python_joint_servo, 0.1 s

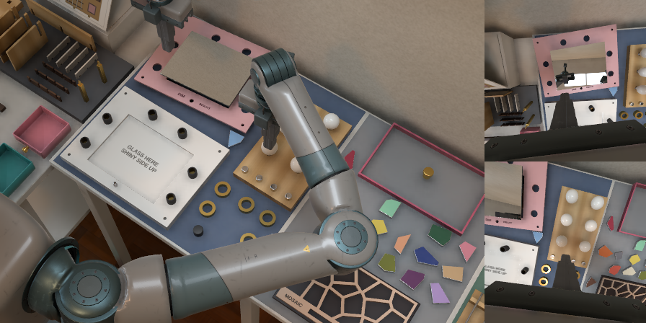R joints 82 48 -72 106 88 -103 57, 587 -280 915, -1 0 -100, 0 -100 0, 0. L joints 117 10 -125 79 124 -70 55, 672 37 954, 0 0 -100, 1 -100 0, 0. Torso joints 621. Base. Camera -73 -628 2226, 40 25 -88, 51 -86 -2
right.servo_j([1.432, 0.835, -1.263, 1.849, 1.543, -1.799, 0.993])
right.gripper.move(0.000)
left.servo_j([2.046, 0.167, -2.179, 1.374, 2.171, -1.214, 0.958])
left.gripper.move(0.000)
torso.move(0.621)
base.move(0.000, 0.000, 0.000)

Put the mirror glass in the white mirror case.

right.servo_j([1.432, 0.696, -1.284, 1.688, 1.488, -1.774, 0.955])
left.servo_j([1.978, 0.186, -2.174, 1.319, 2.119, -1.211, 0.923])
